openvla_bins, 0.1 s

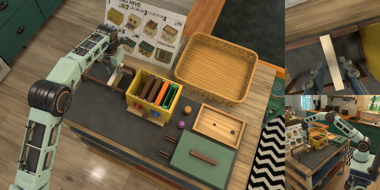R -134 -113 1155, 0 41 91, 90 40 -18, 34. Base. Camera 1131, 0 -42 -91

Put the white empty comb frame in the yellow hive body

128 128 128 128 128 128 63 128 128 128
